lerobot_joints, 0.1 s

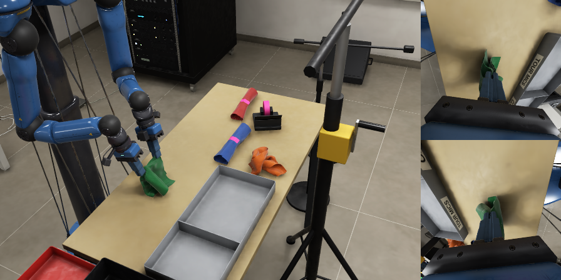R joints -16 -19 123 3 -85 -75, 369 -120 119, 29 14 -95, -95 -1 -30, 2. L joints -41 -9 114 -5 -87 -50, 368 -9 119, 29 -14 -95, 96 1 29, 3. Torso joints 842. Base. Camera 1218 -1035 1165, -40 69 -60, 88 47 -6
{"right_j1.pos": -16.3, "right_j2.pos": -19.2, "right_j3.pos": 122.9, "right_j4.pos": 2.7, "right_j5.pos": -85.0, "right_j6.pos": -75.0, "right_grip.pos": 2, "left_j1.pos": -40.8, "left_j2.pos": -9.0, "left_j3.pos": 114.4, "left_j4.pos": -4.6, "left_j5.pos": -87.3, "left_j6.pos": -50.4, "left_grip.pos": 3, "t1.pos": 841.8, "forward.pos": 0.0, "left.pos": 0.0, "turn_left.pos": 0.0}

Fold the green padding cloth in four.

{"right_j1.pos": -16.5, "right_j2.pos": -19.7, "right_j3.pos": 123.8, "right_j4.pos": 3.2, "right_j5.pos": -87.8, "right_j6.pos": -74.5, "right_grip.pos": 4, "left_j1.pos": -41.9, "left_j2.pos": -9.4, "left_j3.pos": 115.2, "left_j4.pos": -4.0, "left_j5.pos": -89.6, "left_j6.pos": -49.2, "left_grip.pos": 1, "t1.pos": 841.8, "forward.pos": 0.1, "left.pos": 0.1, "turn_left.pos": 0.0}
